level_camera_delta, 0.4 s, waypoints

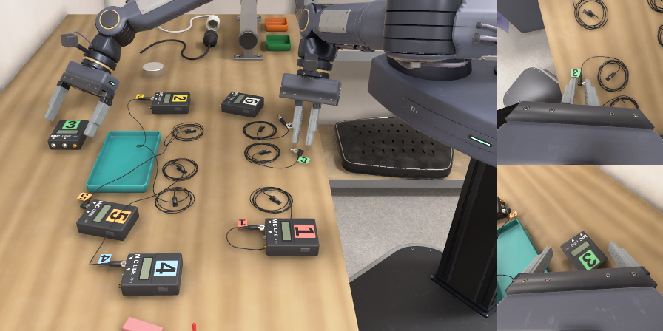R -369 545 920, -40 68 -61, -84 0 55, 110. L 106 551 867, -15 88 -45, -95 0 32, 17. Camera 586, 0 58 81, 100 0 0

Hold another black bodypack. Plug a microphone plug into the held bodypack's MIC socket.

R497521498500500500500 L496518483500501500500
